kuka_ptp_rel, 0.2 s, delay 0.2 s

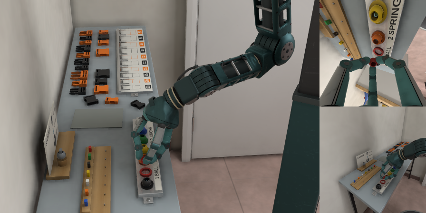R joints -65 -24 115 -40 -48 -90, 245 266 66, 12 53 -84, -99 0 -14, 18, tips 0 -16 153, 16 9 153, -15 9 153. Torso joints 769. Base. Camera -186 1033 738, 39 -77 -51, -89 -46 0

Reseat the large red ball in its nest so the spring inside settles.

PTP_REL {A1 0.14, A2 3.80, A3 -0.95, A4 3.94, A5 -5.70, A6 -10.43}
GRIP(3.6)
